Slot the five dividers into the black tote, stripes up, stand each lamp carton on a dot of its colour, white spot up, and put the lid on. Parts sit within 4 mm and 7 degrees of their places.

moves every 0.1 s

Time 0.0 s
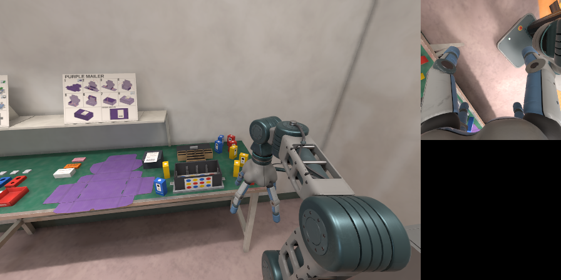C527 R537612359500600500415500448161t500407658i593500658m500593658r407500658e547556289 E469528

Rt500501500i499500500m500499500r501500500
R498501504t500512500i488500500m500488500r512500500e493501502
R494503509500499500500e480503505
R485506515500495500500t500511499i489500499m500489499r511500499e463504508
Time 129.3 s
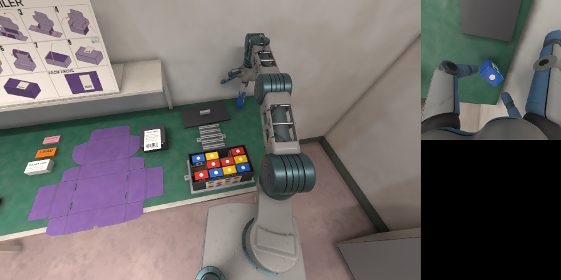C556 R543654438500600507537493593076t500453657i624500638m500547657r376500638e547589361 E507556

R500505503
R499502501
hold
hold
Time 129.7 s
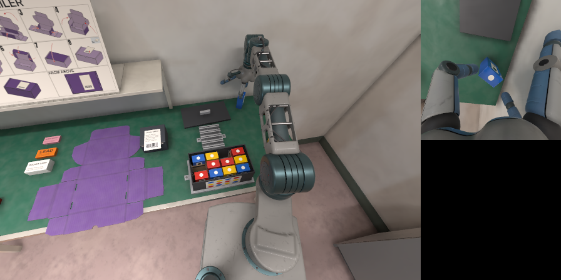C556 R543654439500600508537493593076t500453657i624500638m500547657r376500638e547590362 E506556

hold
hold
R499512500t500511500m500489500
R499522500
R499520500t500511500m500488500
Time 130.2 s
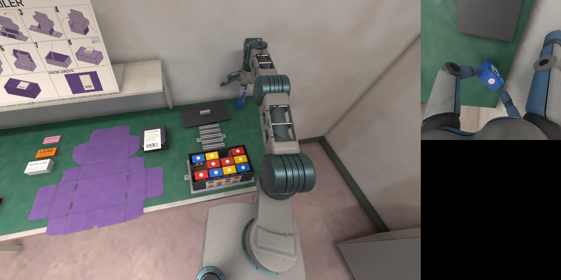C556 R543659439500600508537493593060t500461657i624500638m500540657r376500638e547591362 E506556

R500511500t500510500m500489500
Rt500503500i499500501m500495499r501500501
Rt500506498i497500503m500490496r504500504
Rt500510496i493500506m500483493r507500506
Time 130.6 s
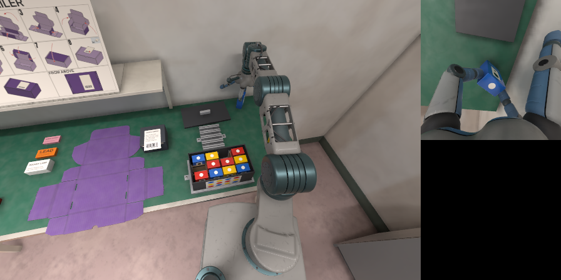C556 R543662439500600508537493593049t500466657i623500639m500534657r377500639e547591362 E506556

Ri493500506m500483493
Rt500512496i493500505m500482493r507500505
R500496501i493500505r507500505
R500491500i493500505r507500505
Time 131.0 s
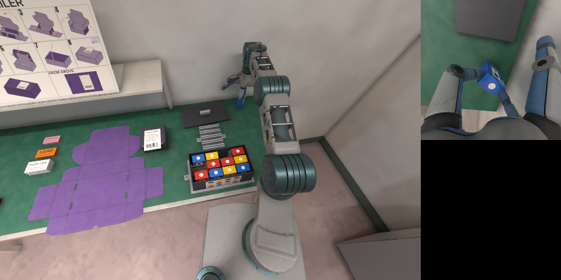C556 R543661439500600508537493593047t500467657i615500646m500534657r386500646e547591362 E506556

R499482498500501500500i493500505r507500505
R498474494500502500500i493500505r507500505
R495468485500505500500i493500504r507500504e504474486
R492466475500508500500i494500503r507500504e506464476
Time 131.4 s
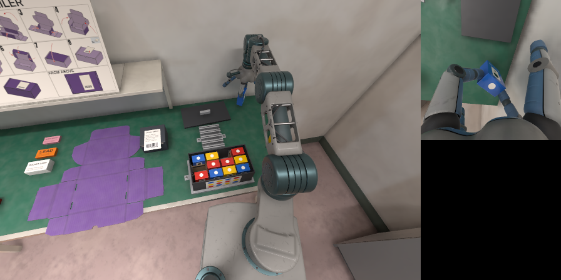C556 R542652436501600508540493591047t500467657i606500652m500534657r394500652e548585359 E507556

R490467462500512501500e507454467
R486471453500516501500i495500503r505500502e505451459
R483476447500518500500i494500503r504500502e503456455
R483481444499519500500
